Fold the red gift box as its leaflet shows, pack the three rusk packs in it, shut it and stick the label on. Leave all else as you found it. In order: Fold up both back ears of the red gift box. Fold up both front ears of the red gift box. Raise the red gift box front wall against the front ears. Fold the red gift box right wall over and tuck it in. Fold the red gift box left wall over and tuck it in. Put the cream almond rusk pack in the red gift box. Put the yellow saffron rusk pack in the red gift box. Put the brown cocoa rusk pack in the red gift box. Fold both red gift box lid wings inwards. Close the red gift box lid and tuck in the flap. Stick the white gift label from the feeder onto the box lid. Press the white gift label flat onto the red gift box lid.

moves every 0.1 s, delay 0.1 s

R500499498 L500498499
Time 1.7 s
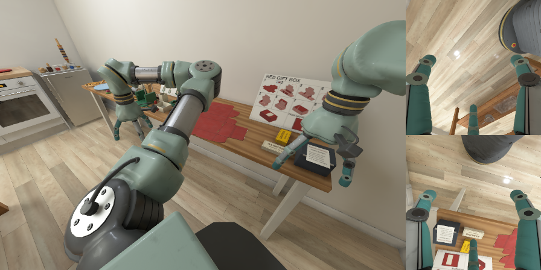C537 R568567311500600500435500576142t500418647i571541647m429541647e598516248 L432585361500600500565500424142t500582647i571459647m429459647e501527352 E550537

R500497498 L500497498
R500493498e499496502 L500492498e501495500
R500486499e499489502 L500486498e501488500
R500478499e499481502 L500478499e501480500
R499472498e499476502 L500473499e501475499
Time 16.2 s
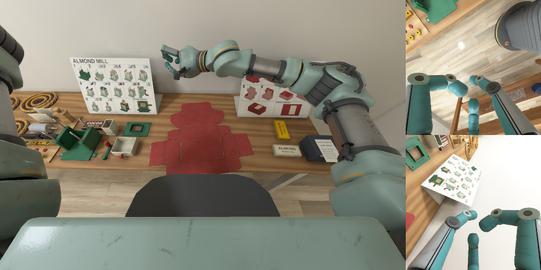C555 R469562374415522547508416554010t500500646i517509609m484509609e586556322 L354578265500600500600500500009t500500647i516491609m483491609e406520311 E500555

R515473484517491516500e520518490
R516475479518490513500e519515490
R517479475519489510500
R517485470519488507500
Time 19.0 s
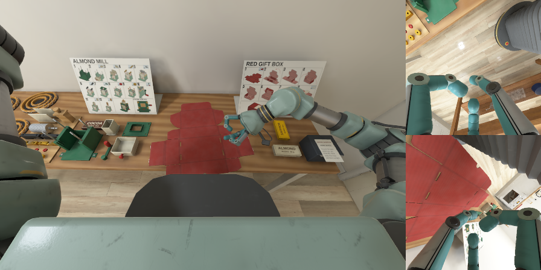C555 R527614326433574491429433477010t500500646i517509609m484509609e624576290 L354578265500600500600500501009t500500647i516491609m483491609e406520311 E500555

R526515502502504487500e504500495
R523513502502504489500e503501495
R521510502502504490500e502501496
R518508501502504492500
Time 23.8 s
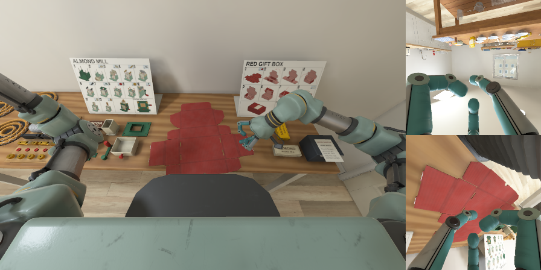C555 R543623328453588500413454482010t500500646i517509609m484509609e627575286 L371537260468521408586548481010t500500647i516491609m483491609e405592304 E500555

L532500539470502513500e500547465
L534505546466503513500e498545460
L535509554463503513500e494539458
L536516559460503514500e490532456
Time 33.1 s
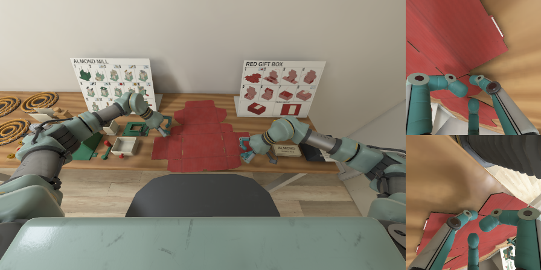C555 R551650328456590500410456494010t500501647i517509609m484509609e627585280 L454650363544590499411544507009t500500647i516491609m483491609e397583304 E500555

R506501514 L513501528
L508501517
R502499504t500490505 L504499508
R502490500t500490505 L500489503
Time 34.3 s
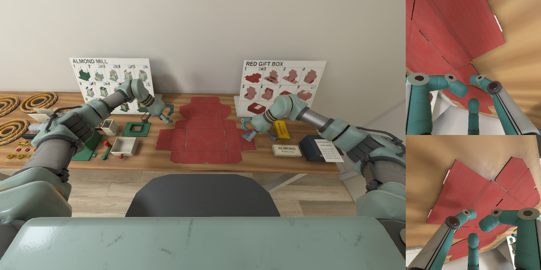C555 R554643355453588499412453493010t500499647i517509609m484509609e616582295 L456642373550587500414550507010t500500647i516491609m483491609e401579308 E500555

R503494554
R502496537500500501500
R501497518
hold
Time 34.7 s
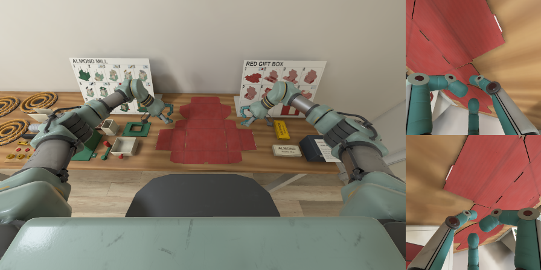C555 R555642372450587499414450493010t500500646i517509609m484509609e605580305 L456642373550587500414550507010t500500647i516491609m483491609e401579307 E500555

R500498498501501500500
hold
R500499498
R500501500 L500500499
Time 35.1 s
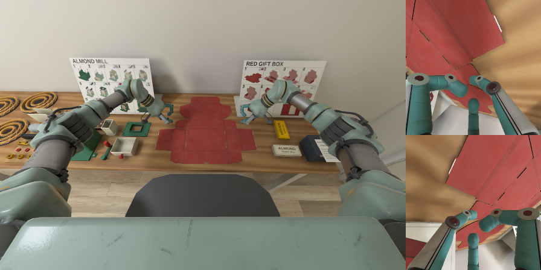C555 R555642372450587500414450494010t500500646i517509609m484509609e606580305 L456642373550587500414550507010t500500647i516491609m483491609e401579307 E500555

R497510504498503500500 L499509501498496500500
R494519507497505500500 L499519503496493500500
R492523506497504500500 L500523503496493500500
R493520503 L503520501
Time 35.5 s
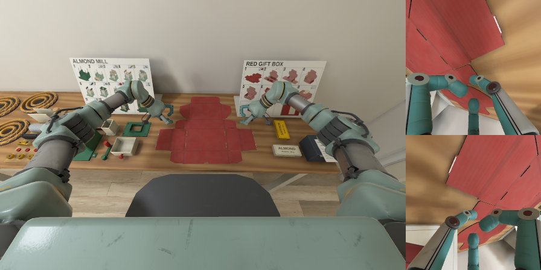C555 R554646374450586500414450498010t500500646i517509609m484509609e601583307 L456646374550587500413550502010t500500647i516491609m483491609e404582308 E500555

R493512500 L506511499
R493504498500501500500 L508504498
R492500498 L508500498
R492499498t500498502 L508499498t500501500
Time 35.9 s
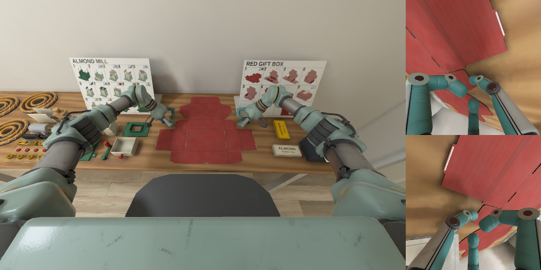C555 R552650375450586499414450499011t500501645i517509609m484509609e599584308 L457650374550587500413550499010t500499646i516491609m483491609e406583309 E500555

R493497499 L506497499
R495495499t500498502 L505494499
R495493499 L504493499
R496491499 L504490499
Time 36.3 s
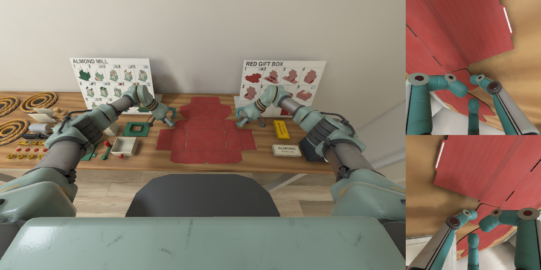C555 R551649375450587500413450500010t500499647i517509609m484509609e598584308 L459649374550587500413550499011t500502648i516491609m483491609e406583309 E500555

R494485498 L505484498
R491478498t500503499 L509478498t500496498
R486475498 L514476498t500495498
R480477498t500506497 L520478498t500494497
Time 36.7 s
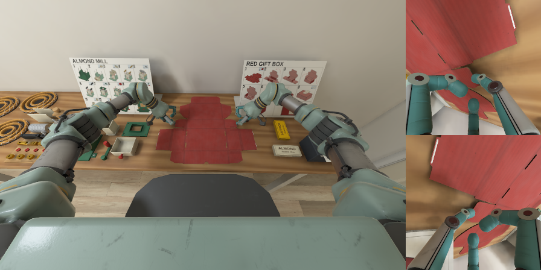C555 R549645375450587500413450500014t500494650i517509609m484509609e600581308 L460645374549587500413549499013t500505649i516491609m483491609e404580309 E500555

R474482498t500509496 L525482498t500492496
R469486498t500511494 L531486498
R464491498t500513494 L535491498
R459497498t500514493 L537498498t500493497
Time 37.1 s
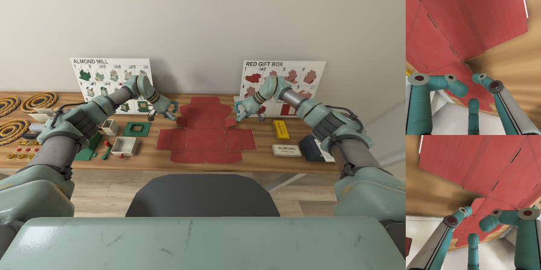C555 R544637376452587501413452500015t500492651i517509609m484509609e598579312 L466637376549587501413549499013t500495643i516491609m483491609e407578313 E500555

R464502499t500510494 L530504500
R468501499 L526503499t500504504
R472500498t500501500 L526502498t500503503
R475504496t500496503 L526504496t500504503
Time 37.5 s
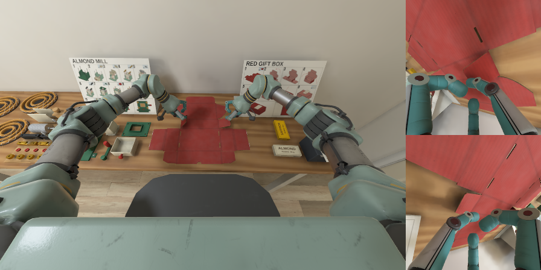C555 R533638375450587499413450500013t500505643i517509609m484509609e594580311 L476638374550587499413550499014t500493643i516491609m483491609e411579313 E500555

R478510497t500495504 L524510497t500504503
R481515498t500496502 L521515498t500504502
R484519499 L516519499t500504502
R487520499 L512521499t500504502
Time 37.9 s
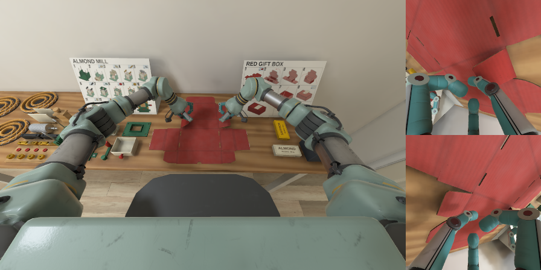C555 R525641375450587499413450500010t500501646i517509609m484509609e589583314 L484641374550587500413550499012t500497646i516491609m483491609e417581315 E500555

R492515499 L507515499t500504502
R497504498 L502505498t500504502
R509487495 L491487495
R520473491 L480473492
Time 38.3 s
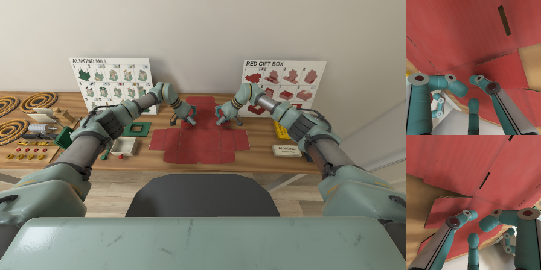C555 R521647374450586499414450500010t500500646i517509609m484509609e586585313 L488647374550587499413550499010t500501648i516491609m483491609e420584314 E500555

R528465486 L472465486t500502500
R529466478 L470466478t500501500
R529475467 L471476466t500501499
R527486456 L472486456t500499499
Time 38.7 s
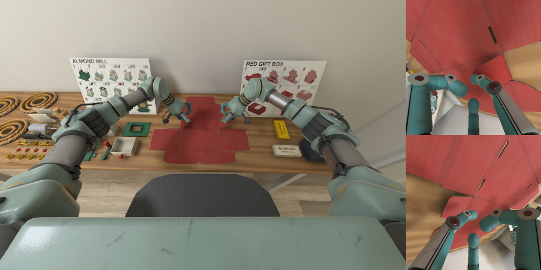C555 R531636370450587500413450500010t500500646i517509609m484509609e600580308 L478636369550587500413550499011t500502648i516491609m483491609e406579310 E500555

R527493449 L473493449t500498499
R526495448 L474495448
R526495448 L475495447
R524496451 L476496450
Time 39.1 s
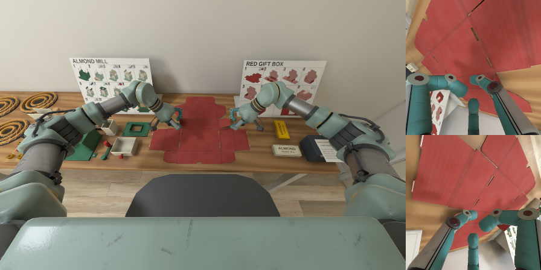C555 R540633353450587500413450500010t500500646i517509609m484509609e616581296 L469633352550587500413550499010t500500646i516491609m483491609e389579299 E500555

R516496465 L483496465
R508497482
L498499496
L500500500
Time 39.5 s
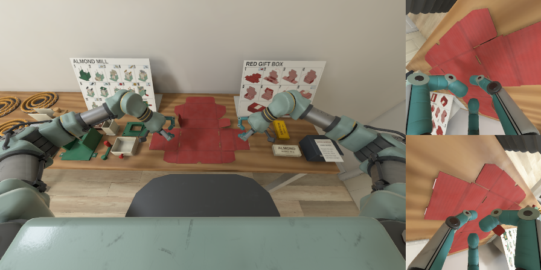C555 R546632343450587500413450500010t500500646i517509609m484509609e623580290 L464632342550587500413550499009t500500646i516491609m483491609e383579294 E500555

L500500500500500500500
hold
L500498498
hold
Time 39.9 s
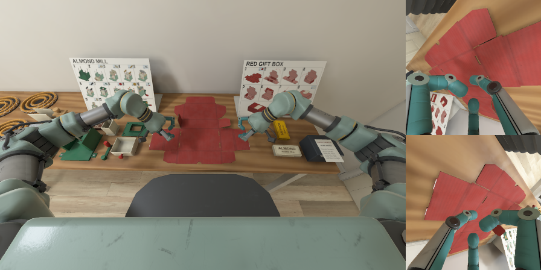C555 R546633342450586499414450500010t500500646i517509609m484509609e622580289 L464633341550587500413550499009t500500646i516491609m483491609e383579293 E500555

R500499499
L500498499
hold
hold
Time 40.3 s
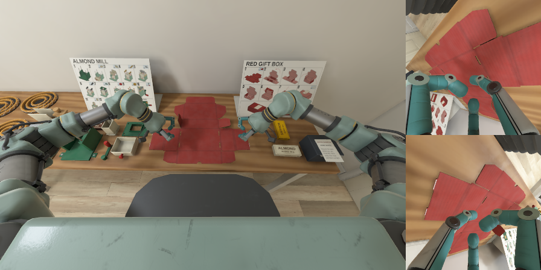C555 R546633342450586499414450500010t500500646i517509609m484509609e622580290 L464633342550587500413550499009t500500646i516491609m483491609e383579293 E500555

hold
L502495520500500505500
R500500501 L507492539500500510500
R500506516 L526495544500500514500
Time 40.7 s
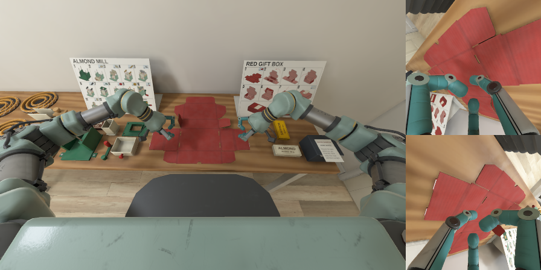C555 R546633343450587500413450500010t500500646i517509609m484509609e623580290 L465632348546589500411546499009t500500646i516491609m483491609e387577298 E500555

R501513532 L544503533500500515500
R500517544 L554511528500500514500
R500517546 L551515532501500512500
R500517547 L541519541501500509500
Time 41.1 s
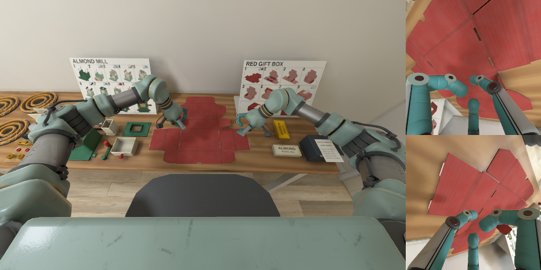C555 R545638355449586499414449500010t500500646i517509609m484509609e614582297 L480635359530595499405530499009t500500646i516491609m483491609e408574313 E500555

R500517546 L531521544501500507500
R498518543 L519524536
R498519539 L511527523
R496520526 L503530510
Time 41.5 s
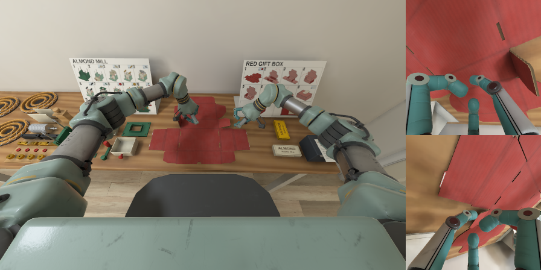C555 R545645371449586499414449500010t500500646i517509609m484509609e601583306 L488643373524597499403524499009t500500646i516491609m483491609e428575320 E500555

R495518513 L500528502
R493512502 L499518499
R492505498
R491500499 L501504497
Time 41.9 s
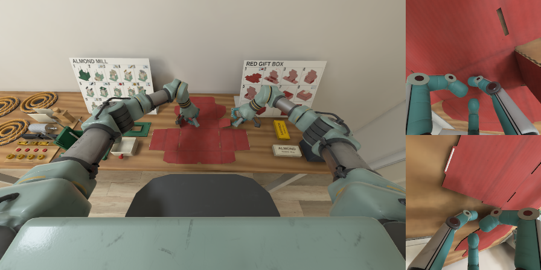C555 R544650375450586499414450500010t500501646i517509609m484509609e596585309 L489650374525597500403525499012t500496644i516491609m483491609e431579320 E500555

R491500499t500499501
R494497500 Lt500505504
R497494499t500498502 Lt500506504
R499492499 Lt500507505
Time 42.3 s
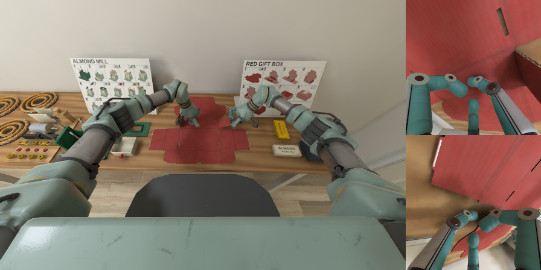C555 R541650375450587499413450500010t500501646i517509609m484509609e595585310 L488650375525597500403525499013t500495643i516491609m483491609e431579320 E500555

R499490499t500499500 Lt500509505
R497485499 Lt500510506
R493479499 Lt500511506
R487477499 Lt500511506
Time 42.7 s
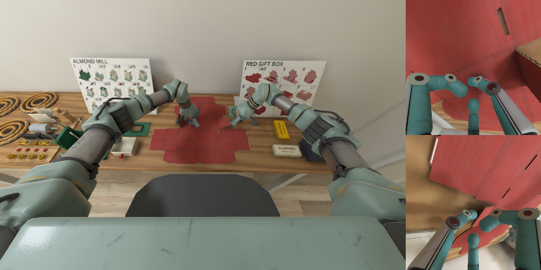C555 R540645375450587500413450500010t500499647i517509609m484509609e596583310 L489650375525597500403525500012t500496644i516491609m483491609e431579320 E500555

R483479499t500501500 Lt500512507
R478483499
R476486499 Lt500512507
R474489499 Lt500513507
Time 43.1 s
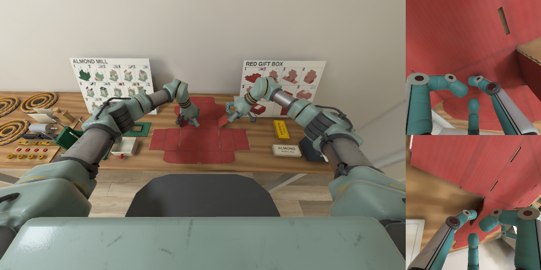C555 R534639375450587500413450500010t500499647i517509609m484509609e594581312 L489650375525597500403525500011t500497645i516491609m483491609e431579320 E500555

R473491500t500502499 Lt500514507
R473494499
R472498499 Lt500515507
R473503499t500501499
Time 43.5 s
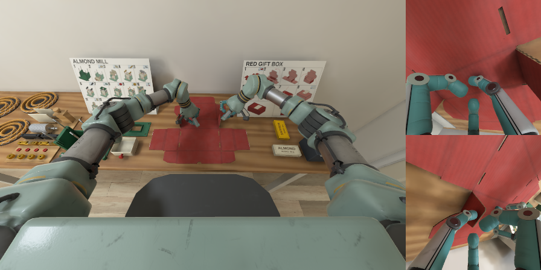C555 R525637375450587499413450500010t500500647i517509609m484509609e590580315 L489650375525597500403525500011t500498645i516491609m483491609e431579320 E500555

R474507499 Lt500515507
R477512499 Lt500516508
R479515499
R483520499 Lt500516508
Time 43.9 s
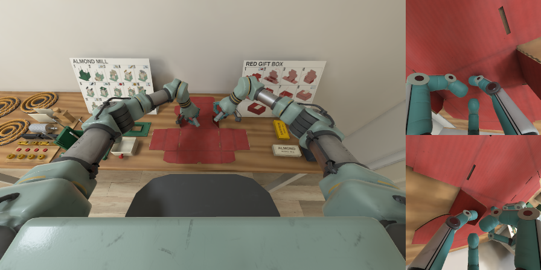C555 R516641375450586499414450500010t500501646i517509609m484509609e584583316 L489649375525597500403525500011t500498646i516491609m483491609e431579320 E500555

R487521499 Lt500517507
R493516499 Lt500517507
R498505499t500499501
R508488497 Lt500517508
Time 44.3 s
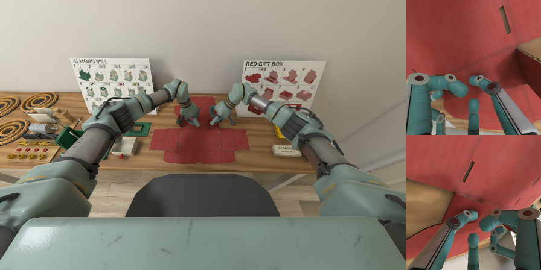C555 R513647375450586499414450500010t500501646i517509609m484509609e580586316 L489649375525597500403525500010t500499646i516491609m483491609e431579320 E500555

R518475494 L498503497
R527467489t500499501 L498487493t500518508
R531467484t500499500 L498469489
R534475475 L495456481t500516506
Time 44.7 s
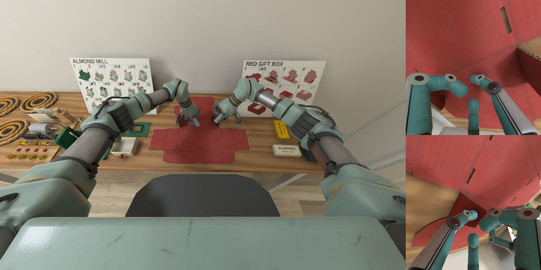C555 R521638372450587500413450500010t500500647i517509609m484509609e590581313 L489646373525597500403525500017t500512653i516491609m483491609e428577319 E500555

R536482467 L491452474500500499500t500496498
R538489461 L484465463500500498500t500488495
R536492462 L478478455500500496500t500486494
R525496473 L471491451499500495500t500491496
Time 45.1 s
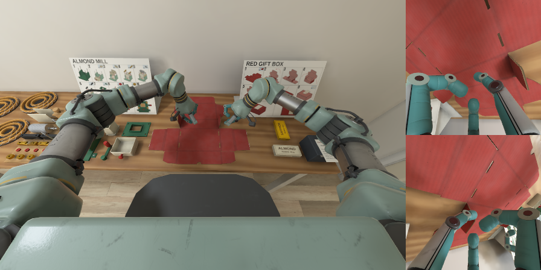C555 R534633360450587500413450500010t500500646i517509609m484509609e607580304 L485633362526596501404526500013t500505649i516491609m483491609e414572317 E500555

L465495455499500493500
R501499496 L456498468499500491500t500498499
L449500480499500488500
L443502491500500487500
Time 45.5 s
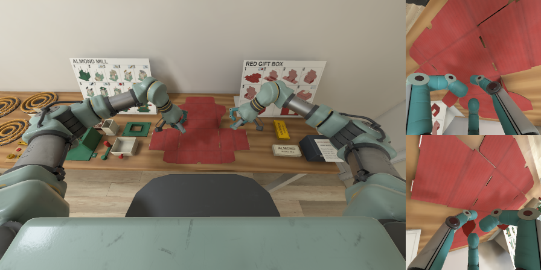C555 R537633357450586500414450500010t500500646i517509609m484509609e610580302 L473632350534594500406534499010t500500647i516491609m483491609e399574309 E500555

L445502496500500487500
L461501498500500491500
L481500499
hold
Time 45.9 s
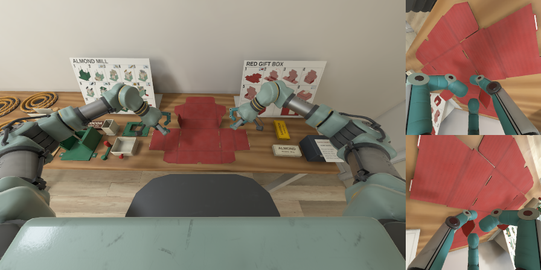C555 R537633357450587500413450500010t500500646i517509609m484509609e611580302 L457632349547588500412547499010t500500647i516491609m483491609e384576295 E500555

hold
hold
hold
hold
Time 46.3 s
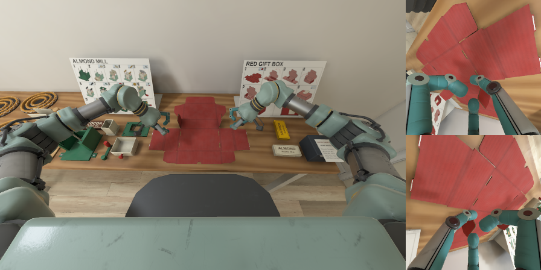C555 R537633357450586499414450500010t500500646i517509609m484509609e610580302 L457633349547588500412547499010t500500647i516491609m483491609e383576294 E500555

hold
L501499499
hold
hold
L500499499
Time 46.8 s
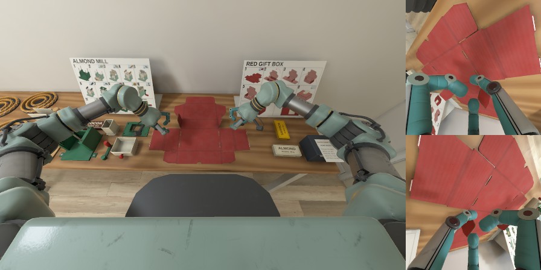C555 R537633357450586499414450500010t500500646i517509609m484509609e611580302 L457633349547588500412547499010t500500647i516491609m483491609e384576295 E500555

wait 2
R504505482 L493508482500500499500
R508511466 L487516466
R512517452 L481523451500500498500
R512516450 L481522449
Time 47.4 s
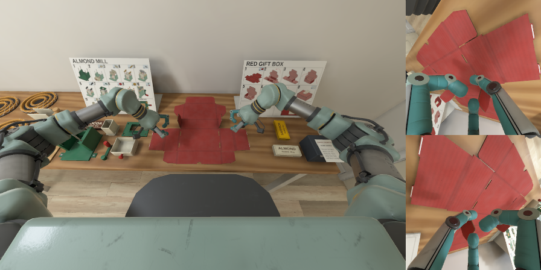C555 R539636350450587499413450500010t500500646i517509609m484509609e616582295 L454637342548588500412548499010t500500647i516491609m483491609e378578287 E500555

R513517450 L482523451500500498500
R512518452 L484524456500500498500
R511519455 L491524469
R509520459 L498523483
